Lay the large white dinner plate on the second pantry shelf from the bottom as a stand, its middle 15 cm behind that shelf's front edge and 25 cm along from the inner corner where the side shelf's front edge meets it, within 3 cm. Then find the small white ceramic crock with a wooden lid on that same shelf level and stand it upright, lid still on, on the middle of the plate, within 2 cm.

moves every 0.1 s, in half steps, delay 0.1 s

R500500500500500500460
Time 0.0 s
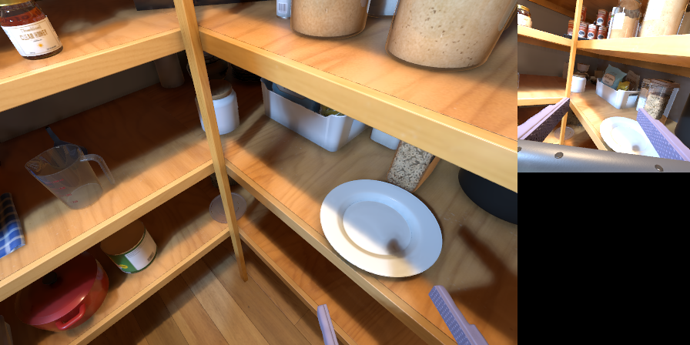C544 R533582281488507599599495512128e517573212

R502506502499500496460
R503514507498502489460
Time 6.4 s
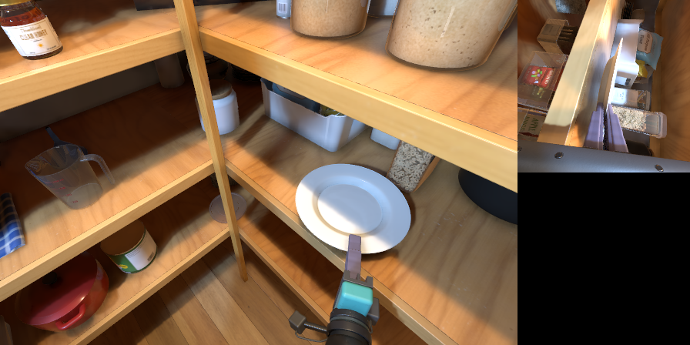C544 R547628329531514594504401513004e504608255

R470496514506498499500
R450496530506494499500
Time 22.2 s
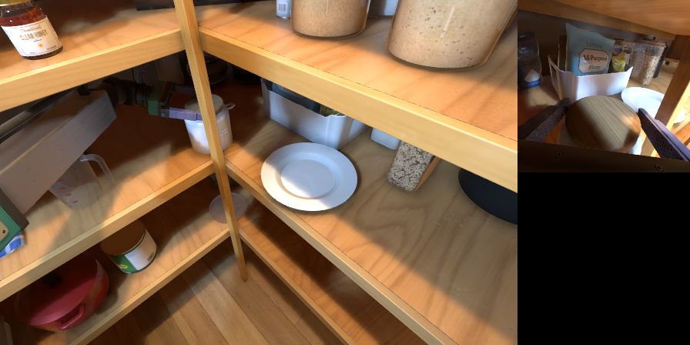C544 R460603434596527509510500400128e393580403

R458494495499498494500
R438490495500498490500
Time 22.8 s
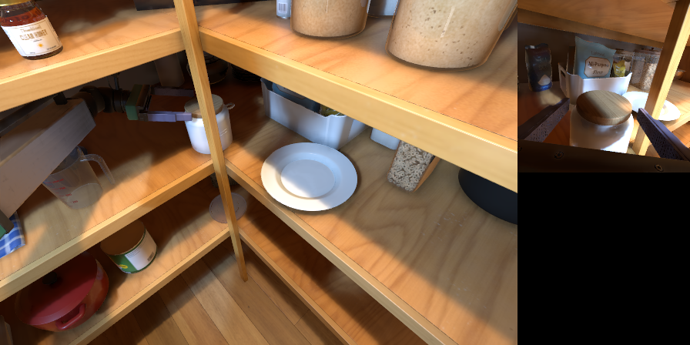C544 R443600432597518516516503401128e379583398

R492486480521470498500
R505486479520468502500
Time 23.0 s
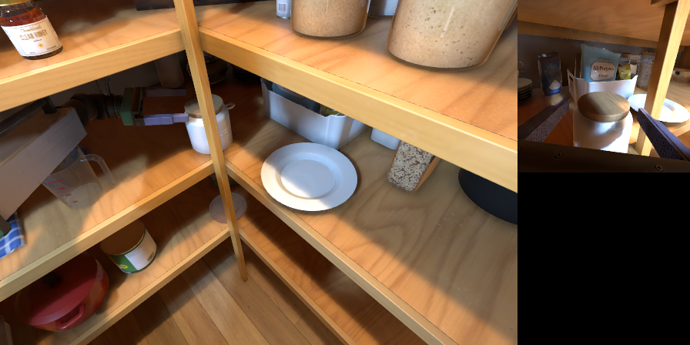C544 R441598430595515527526509404128e377584389

R507486477519468506500
R506492475520468511500
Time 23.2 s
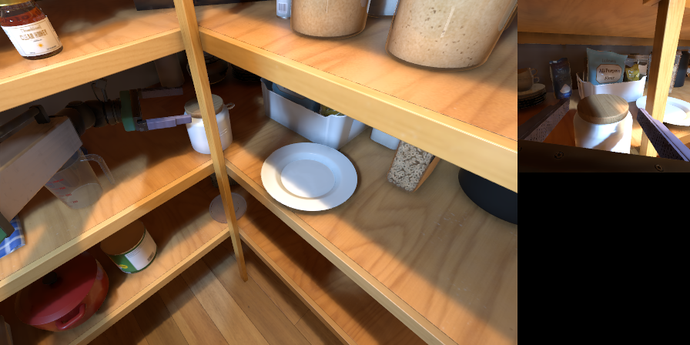C544 R442597427591514539537517408128e380583378

R500496473520468513460
R496504471517470516460
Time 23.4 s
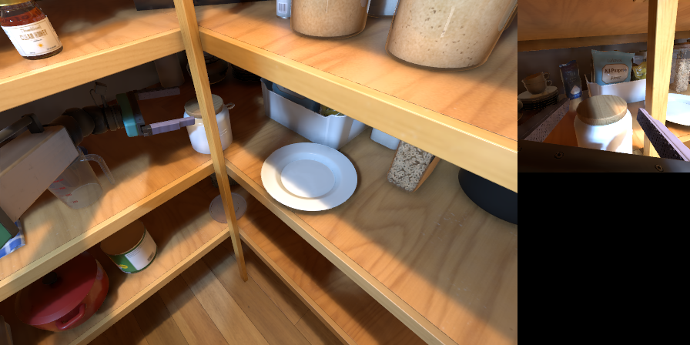C544 R442596425585514551546525415128e384582368

R495512468515470518460
R493520468514470519500
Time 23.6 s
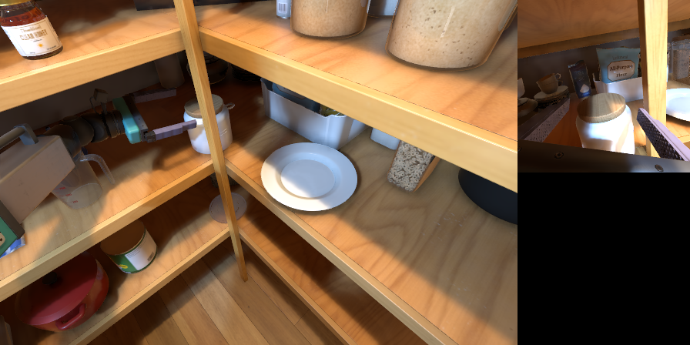C544 R442597421578516561554533422123e388581357

R493526468512470521460
R497530469509472523460
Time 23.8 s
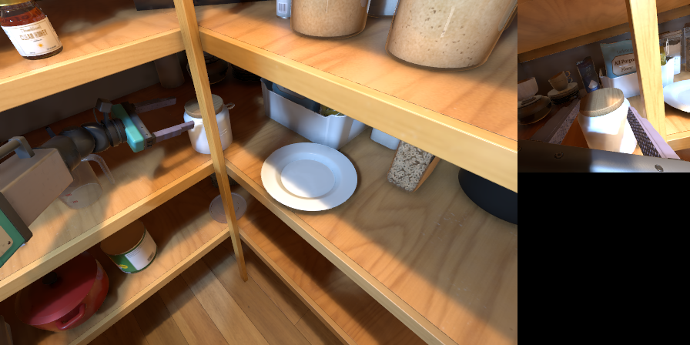C544 R441599418569518570559541431088e392581347

R501532467509472524460
R506534464509472524461
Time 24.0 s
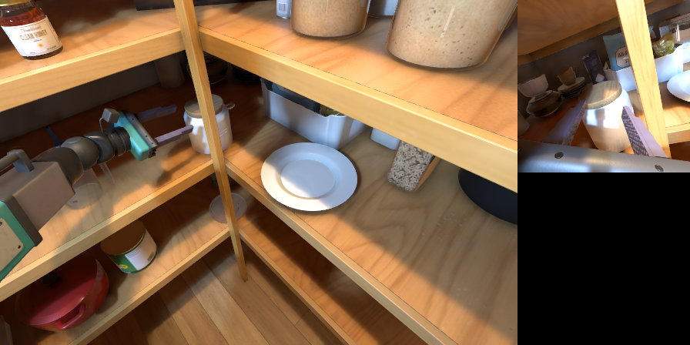C544 R441602415560521577562548438059e397582338

R510534463509472526500
R514532464506474528500
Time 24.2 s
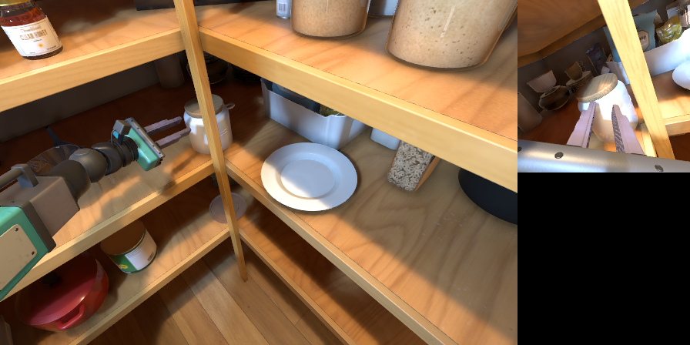C544 R442606411550523584563556447030e403583330

R520532464504474528500
R525528460504474528500
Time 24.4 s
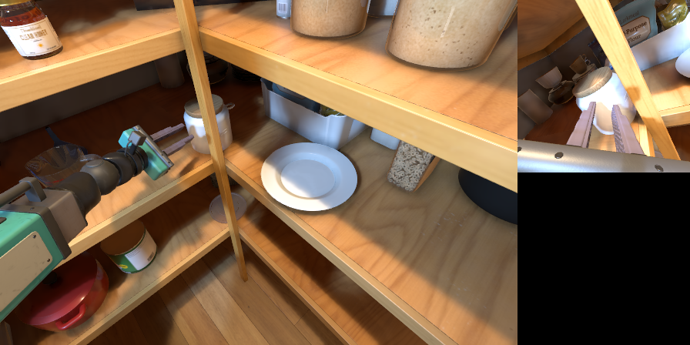C544 R443609407539526588562564454030e410584323

R531524460504474528500
R538520457504474529500
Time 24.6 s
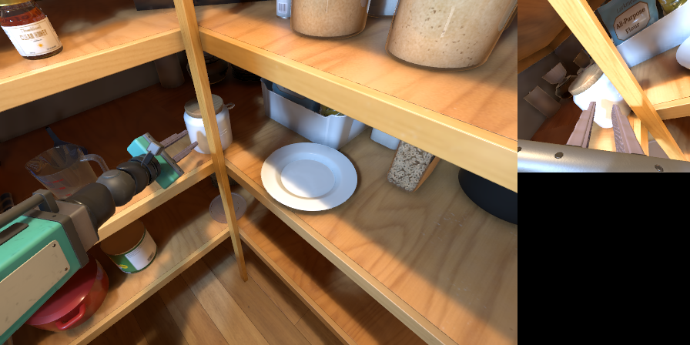C544 R446612402528528592559571461030e419585316

R544518456504474529500
R553510456504476529500
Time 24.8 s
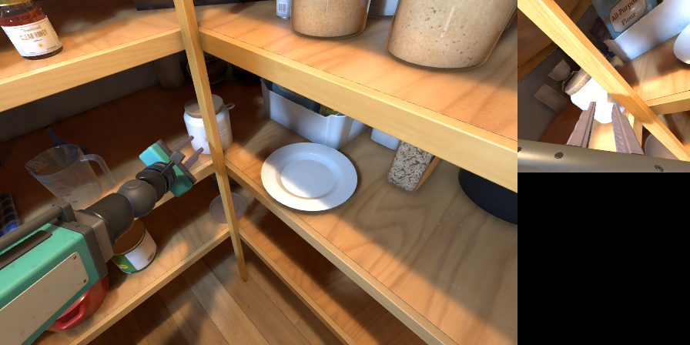C544 R451614398516529594554577467030e429586311

R560502460504476529500
R569496476506476530500
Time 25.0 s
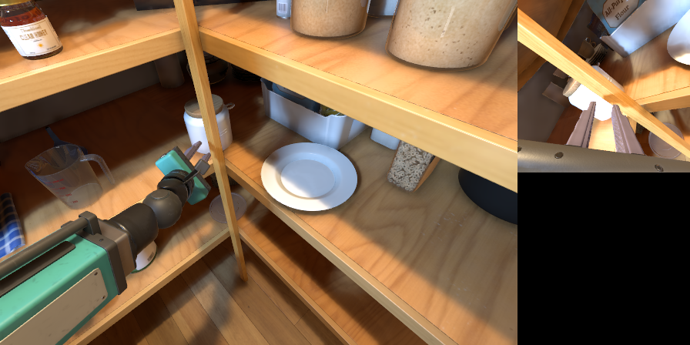C544 R457615393504529596548583473030e440587306

R574492498508476528500
R571488524509476526500
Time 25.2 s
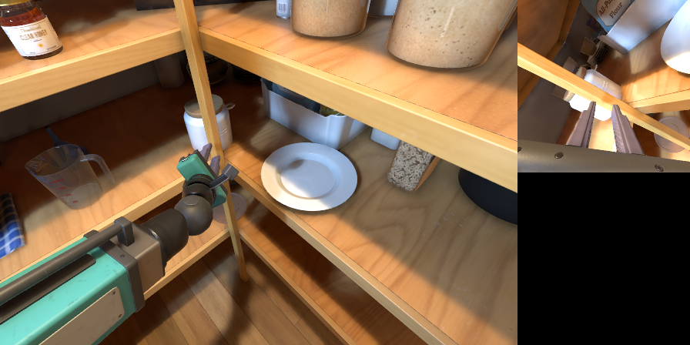C544 R464614391493526596541589479030e453588304

R563488540507478526500
R549488558507480524500
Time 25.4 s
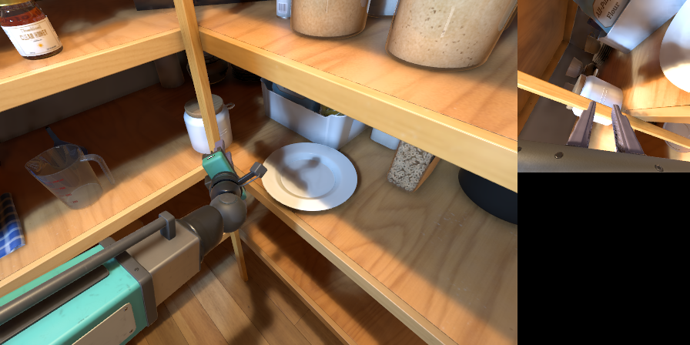C544 R472613395482522596533593485030e467590307

R536488569507480522500
R526488579507480522500
